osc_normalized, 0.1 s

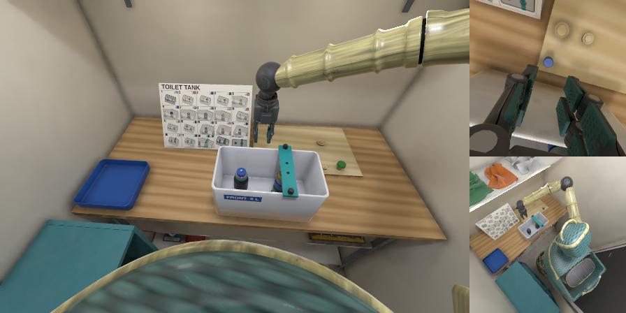R 687 60 190, -1 -1 -100, 18 -98 1, 37. Base. Camera 126 20 702, 63 17 -75, 26 -97 0

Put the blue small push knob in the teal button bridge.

[0.005, 0.003, -0.132, 0.000, 0.000, 0.000, 0.35, 0.000, 0.000, 0.000]
